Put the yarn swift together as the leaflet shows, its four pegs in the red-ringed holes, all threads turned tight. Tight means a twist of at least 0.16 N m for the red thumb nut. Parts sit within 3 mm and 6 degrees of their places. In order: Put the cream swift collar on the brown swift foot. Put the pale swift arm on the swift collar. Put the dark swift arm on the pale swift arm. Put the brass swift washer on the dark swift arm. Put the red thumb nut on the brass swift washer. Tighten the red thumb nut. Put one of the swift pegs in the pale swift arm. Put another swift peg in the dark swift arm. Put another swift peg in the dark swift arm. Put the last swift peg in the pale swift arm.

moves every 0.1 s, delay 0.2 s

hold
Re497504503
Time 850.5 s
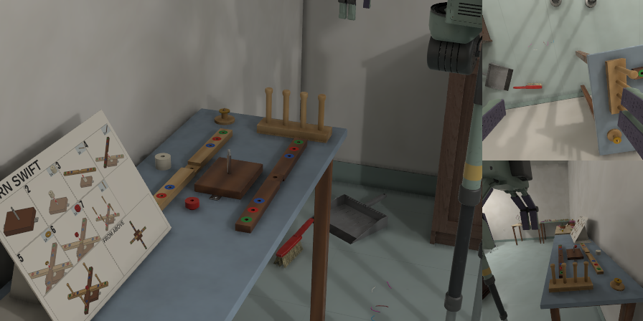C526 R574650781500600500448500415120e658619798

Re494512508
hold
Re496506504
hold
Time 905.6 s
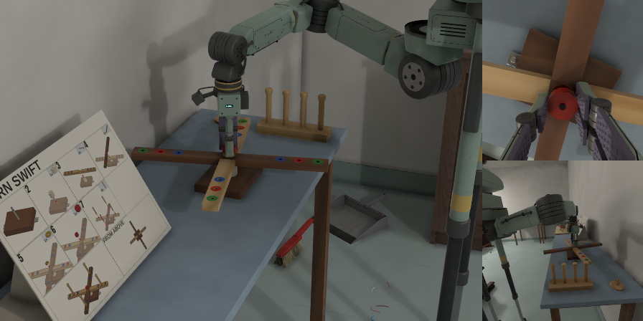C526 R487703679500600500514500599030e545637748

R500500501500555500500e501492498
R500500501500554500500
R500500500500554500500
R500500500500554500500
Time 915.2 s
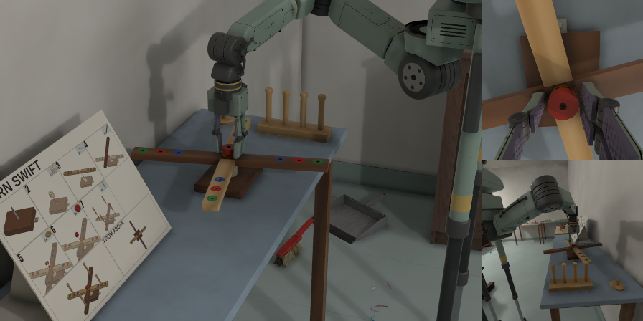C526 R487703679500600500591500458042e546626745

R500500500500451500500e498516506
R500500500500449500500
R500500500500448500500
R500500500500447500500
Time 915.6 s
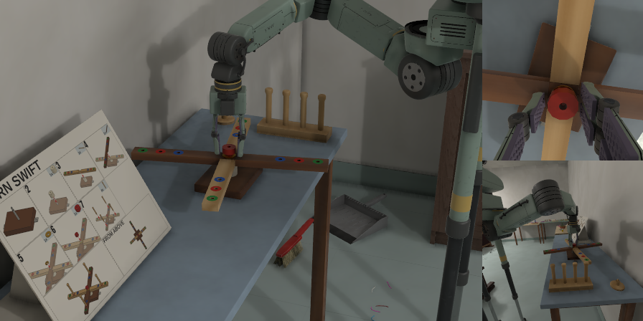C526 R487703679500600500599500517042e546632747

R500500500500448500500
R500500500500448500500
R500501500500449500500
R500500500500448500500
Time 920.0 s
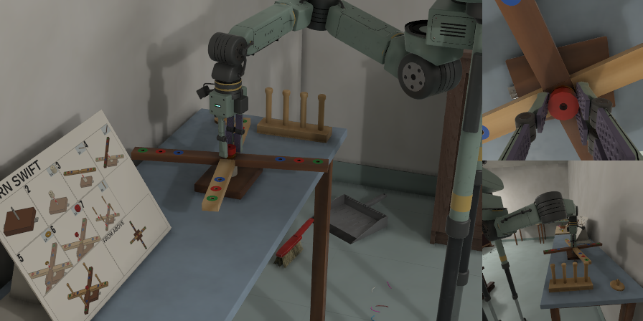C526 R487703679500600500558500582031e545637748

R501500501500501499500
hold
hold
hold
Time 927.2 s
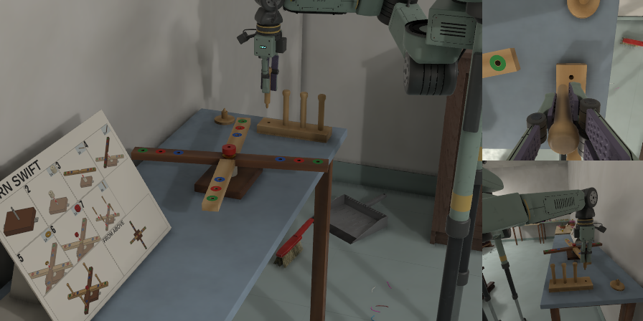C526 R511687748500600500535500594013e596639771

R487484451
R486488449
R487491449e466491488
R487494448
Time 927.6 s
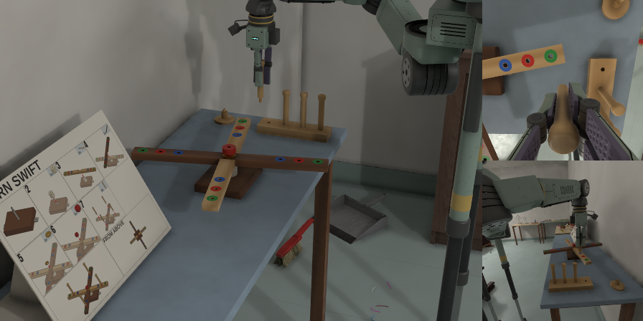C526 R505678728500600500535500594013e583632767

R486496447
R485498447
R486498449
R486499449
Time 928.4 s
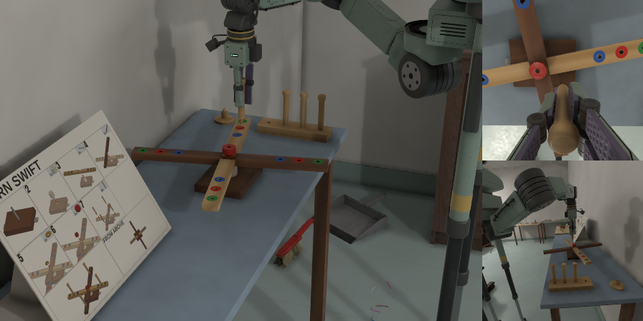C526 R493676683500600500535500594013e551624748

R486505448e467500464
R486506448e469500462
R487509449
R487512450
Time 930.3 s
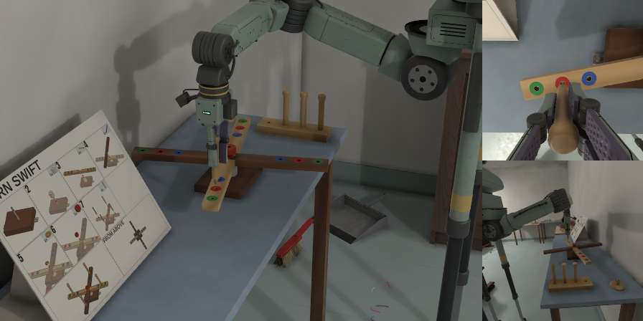C526 R480690637500600500535500594013e525629716

R500507500
R500508500
R500507500
R500508498502500499500
R500510497504500499500
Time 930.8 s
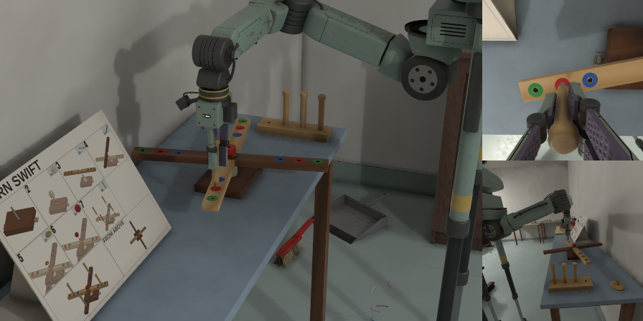C526 R480692637500600500535500594013e524630716

R500512497504500500500
R500513499503500500500
R500514500
R500515501
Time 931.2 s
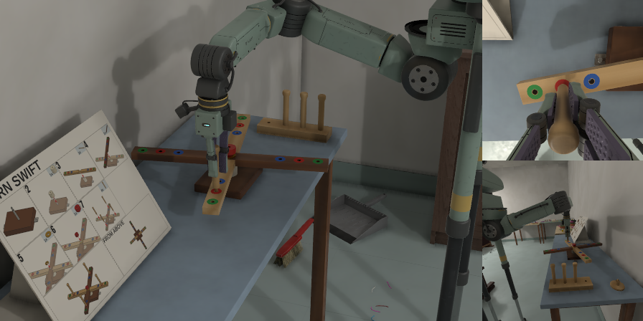C526 R480696636500600505535495594013e523631712

hold
hold
R500499502498500500500
R500492503495500500500
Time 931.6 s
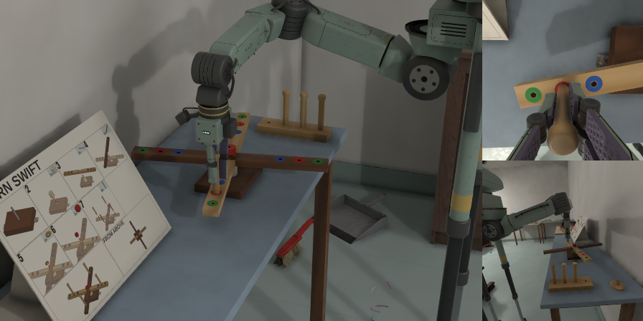C526 R480699636500600505535495594013e522632712

R500493503
hold
hold
hold
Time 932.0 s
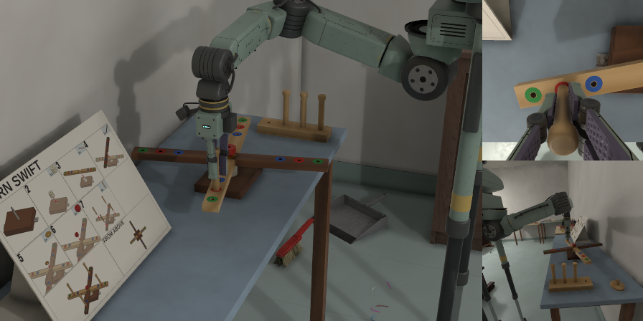C526 R480697637500600501535499594013e524632715

R496499501500503500500
R491500502500507500500
R486500503500510500500
R483500504500512500500
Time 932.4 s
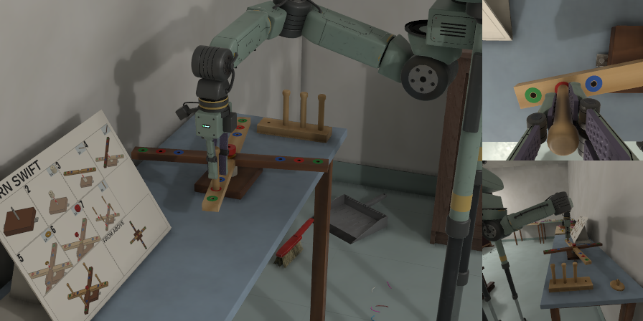C526 R480697637500600501536499593013e524632715

R484500505500511501500
R489500504500508501527
R494500502
hold
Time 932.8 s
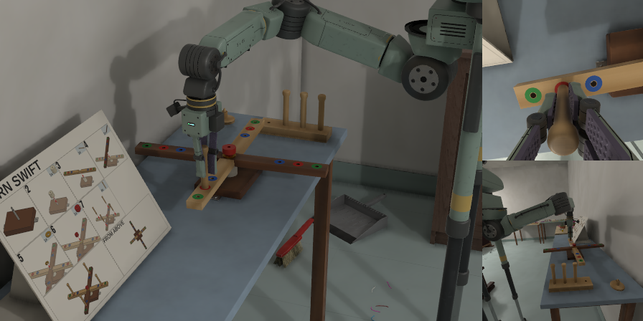C526 R473697638501600501551499586013e523632713

hold
hold
hold
R500498500
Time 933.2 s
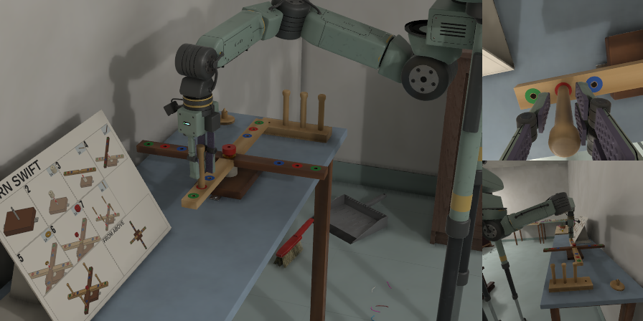C526 R472697639500600501553499585038e523632713

R500490500
R500479500500500500503
R502465499
R506453498500499500500
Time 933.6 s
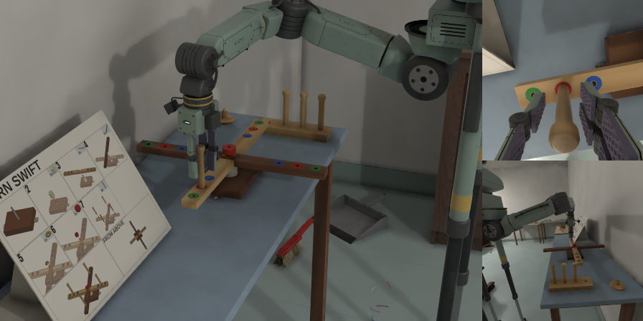C526 R472694639500600501553499585040e523630713

R512449498500497500500
R519453502500495500500e509483504
R525466517500494499500e509498521
R528481533500494499500e515504537
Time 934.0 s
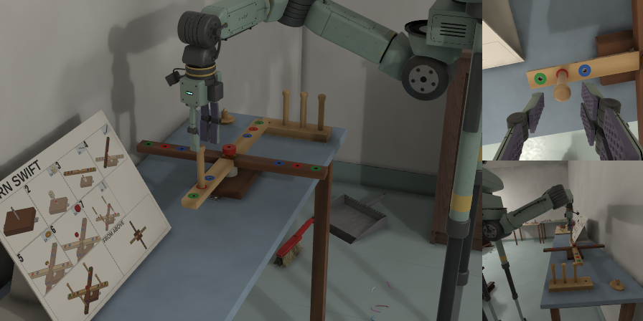C526 R474677638500600501552500586043e526623712

R526493545500496499500e521504544
R524499549500497500500
R521502550500497499500
R520503550500497499500
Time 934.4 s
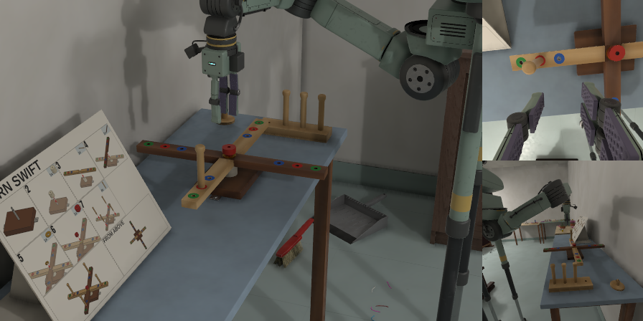C526 R487666653499600500544500590043e536622731

R520504551500498499500
R520504553500498499500
R519504552e539504534
R518505550501499499500e539506531
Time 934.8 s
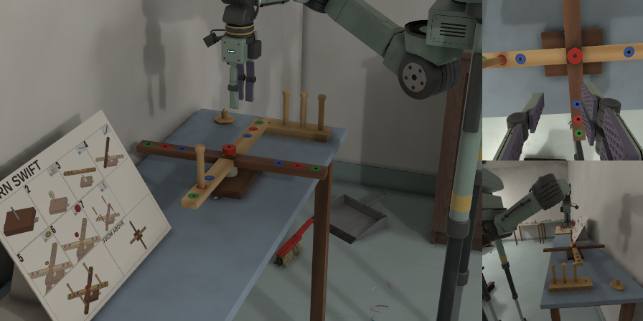C526 R496667675499600500541500591043e551625748

R519506551501499499500
R519506551500498499500
R519507552
R518507550501499500500e544507519
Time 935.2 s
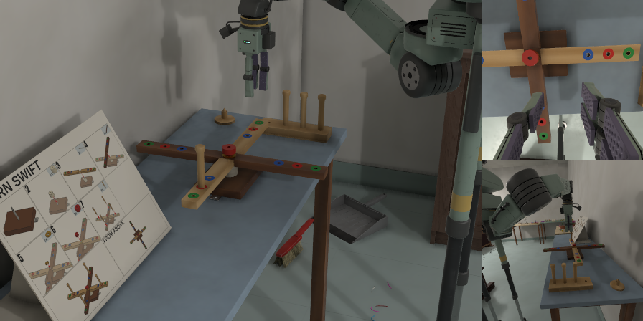C526 R504670696500600500539500592043e568629761

R518508549501499500500e544504515
R518508550e547497511
R518510551500499499500e546499509
R518511549
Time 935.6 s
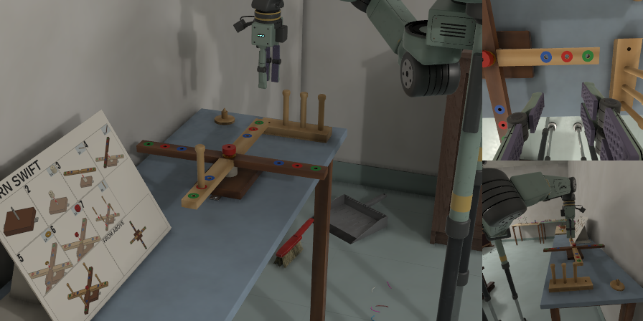C526 R512673718500600500537500593043e588632768

R517514548500499500500e539505504
R517517548e539501501
R516520542501499500500e531506501
R512523533501499500500
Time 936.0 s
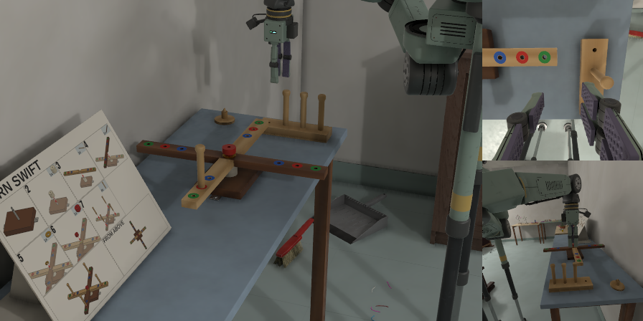C526 R520678740500600499536501593043e606633770

R507521520
R503516509
R500508502
R500503500
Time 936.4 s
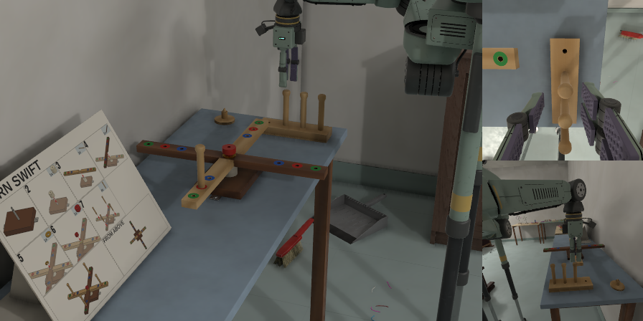C526 R525687752500600500535500594043e613638771

hold
hold
R500515500
R500529500
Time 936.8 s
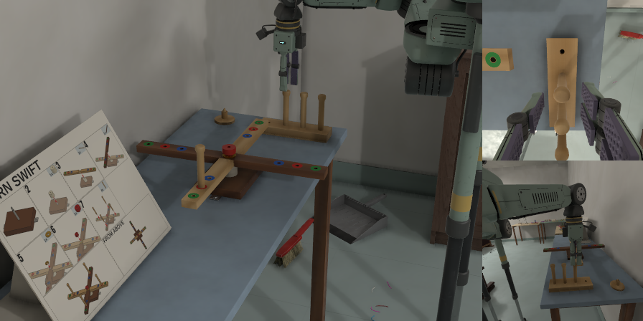C526 R525689752500600500535500594043e613639771

R500536499
R500534500
R500528500
R500520500
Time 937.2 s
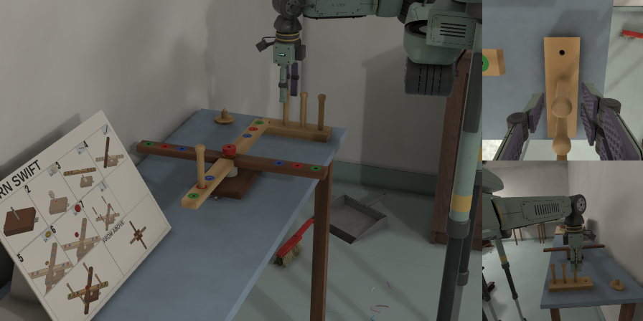C526 R525701752500600500535500594043e613645772

R500510500
R500503500
hold
hold
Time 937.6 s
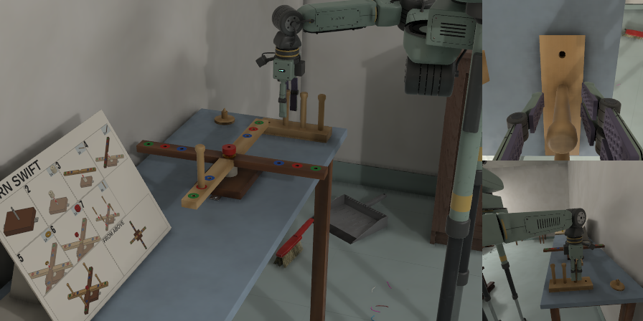C526 R525708752500600500535500594043e613648772

R500500500500500500460
R500500500500500500460
R500500500500500500460
R500500500500500500461
hold
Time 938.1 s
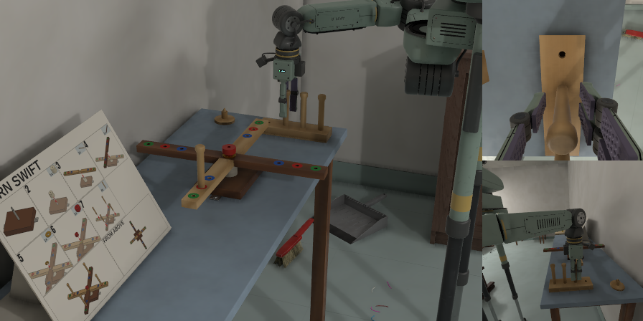C526 R525708752500600500535500594036e613648772

hold
hold
hold
R500498500
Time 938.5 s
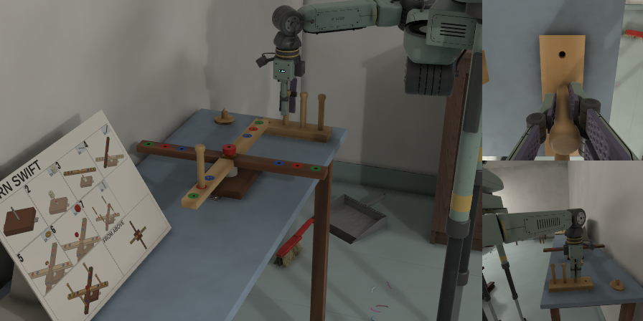C526 R525708752500600500535500594014e613648772

R500490500
R499479499
R492468494500503500500
R483463487500507500500
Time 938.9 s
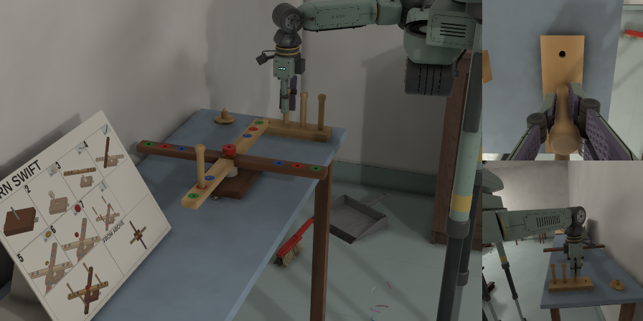C526 R525703752500600500535500594013e613645772

R472466479500510500500
R464475473500512500500
R459483469500513500500
R458489468500513500500
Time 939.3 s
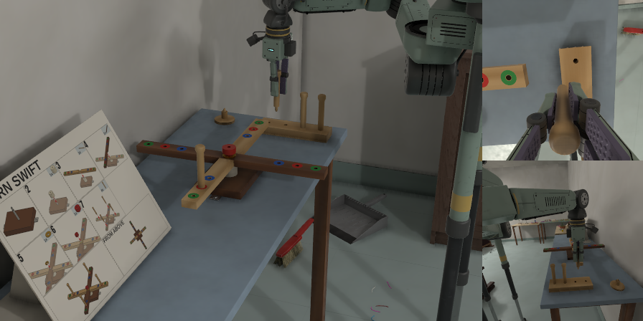C526 R516691745500600500546500589013e605638771

R458493468500513500500e452493489
R458496468500513501500
R458498468500513501500
R458499468500514501500
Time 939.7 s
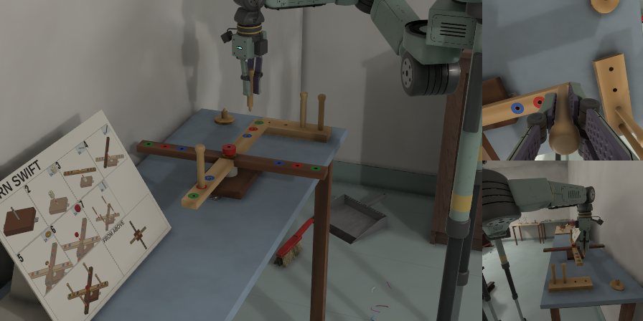C526 R495686730501600500564499577013e578632765

R457500467500514501500
R457500468500513501500
R457500468500514501500
R457501467500514501500
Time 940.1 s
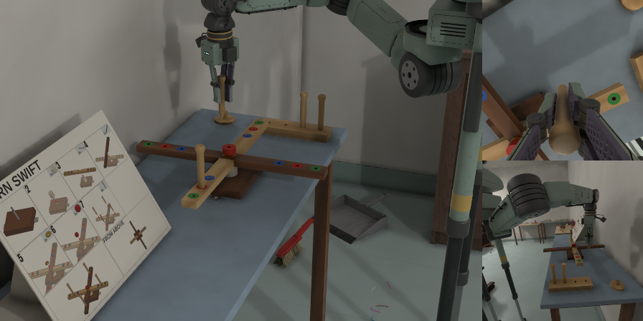C526 R477686716501600500578499562013e558630755

R457502468500513501500
R458503469500513501500
R460505470500513501500
R465506474500511501500
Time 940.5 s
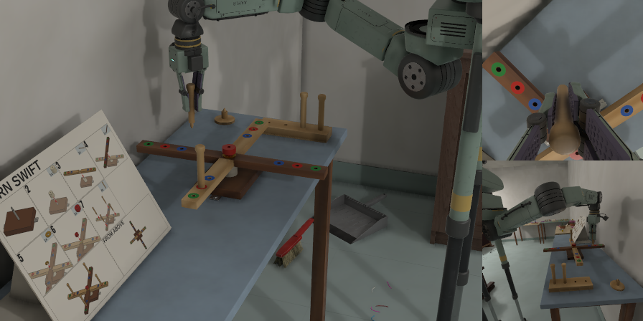C526 R461686704501600500588499547013e544630745

R477508483500507501500
R488508493500504501500
R495506499
hold
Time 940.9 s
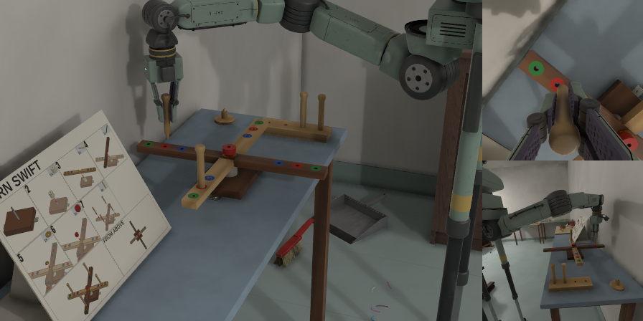C526 R448689694501600500594499534013e531633730

hold
R501500500
hold
R499503497501500500500
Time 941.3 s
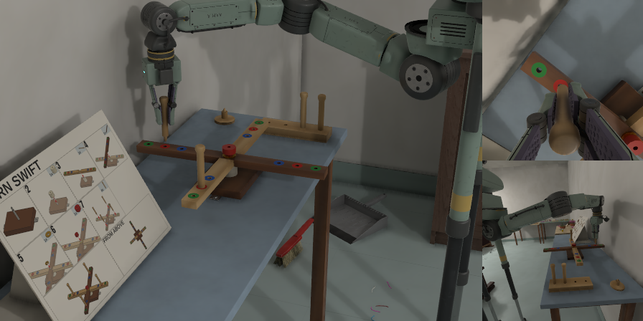C526 R447690694500600500594500534013e530634730

R498506495501500499500
R498508496
R499507499500500499500
R499508501499500498500
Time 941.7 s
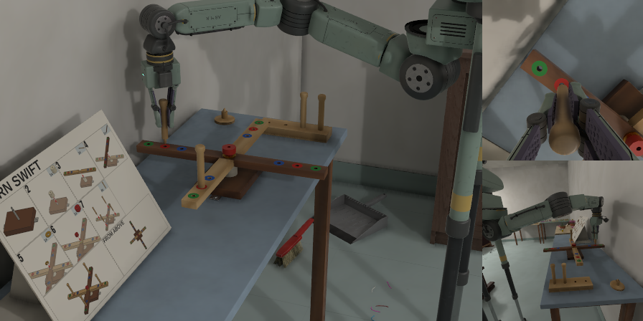C526 R447692693501600501594499534013e529635728

R498510501499500496500
R498513501499500497500
R499514500499500498500
R500514500
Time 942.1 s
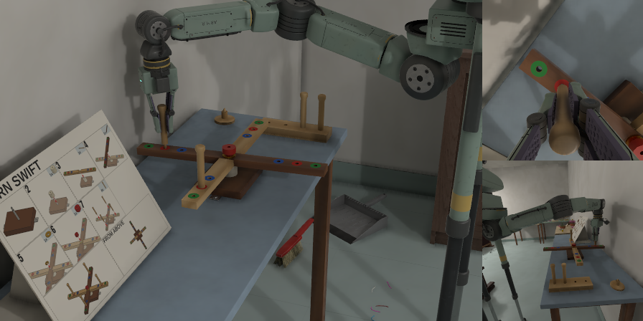C526 R446695693505600499594496534013e528637727

R500516500
R500514500500500499500
R501508501
R503500502501500502500
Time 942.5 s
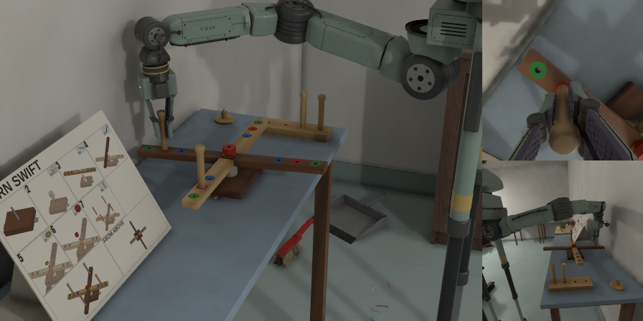C526 R446699693506600499594495534013e527639726

R504494503502500504500
R504494503501500503500
R502496501
hold
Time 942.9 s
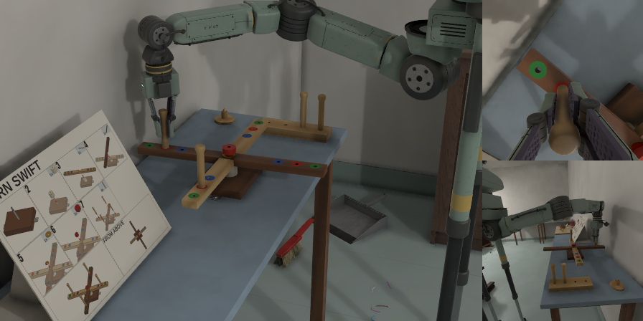C526 R447697694502600500594498533013e529637729

hold
hold
hold
R500500500500500500527
hold
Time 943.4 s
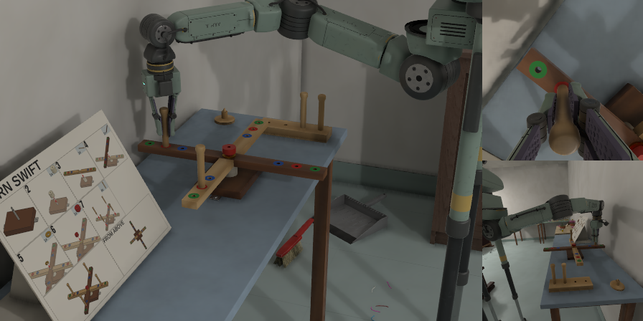C526 R447697694502600500594498533013e529637729

hold
hold
hold
hold
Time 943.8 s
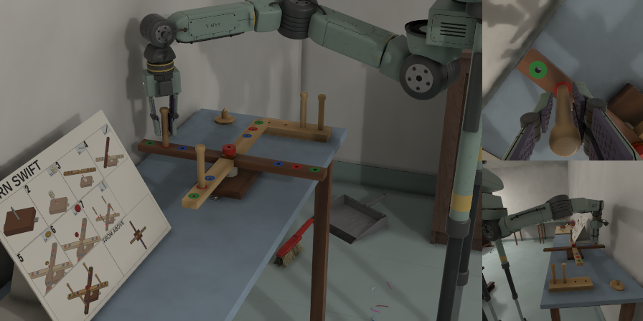C526 R447697694501600500594498533032e529637729

R500494500
R500484500
R501470500500499500500
R503455501500497500500
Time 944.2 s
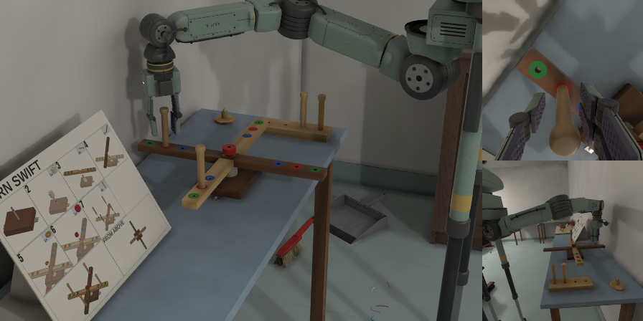C526 R447695694502600500594498533040e529636729

R508449506500496500503
R518455511500494500500
R529469518500491500500
R540486525500489499500
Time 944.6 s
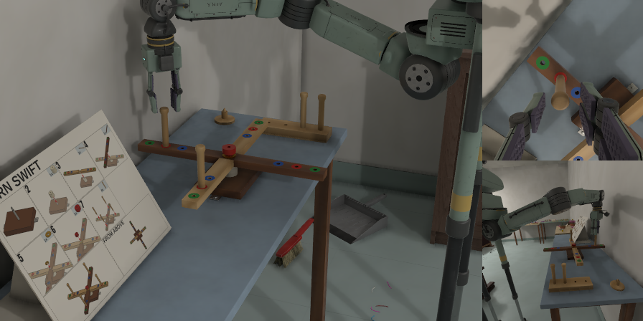C526 R450676695501600500593499538043e533626730

R546498529500488499500e538498542
R548501530499487500500
R549501531499487500500
R549500530500487499500
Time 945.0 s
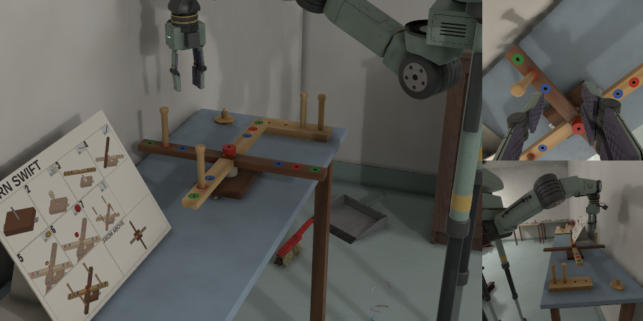C526 R467670706501600501585499553043e550623746

R549501529500487499500
R548501529499487499500
R548501530499488499500
R548501530500488499500
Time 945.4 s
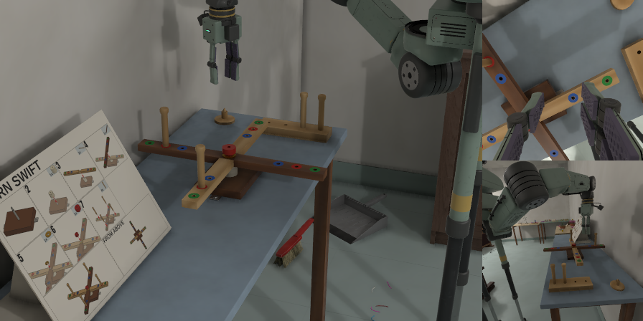C526 R488670718500600501573500568043e571624760

R549501530500487499500
R549501530499487499500
R549501530499487499500e551518513
R549501530500487499500e555508506
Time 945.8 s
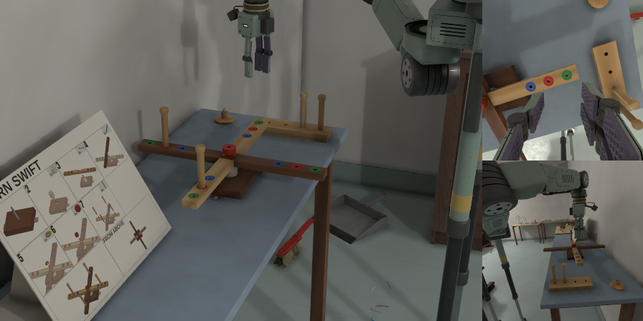C526 R509670731500600500559500581043e593628767

R547505529500487499500e557502500
R543513526500488499500e552507498
R533525520500491499500e543506496
R519538512500494500500e528507497
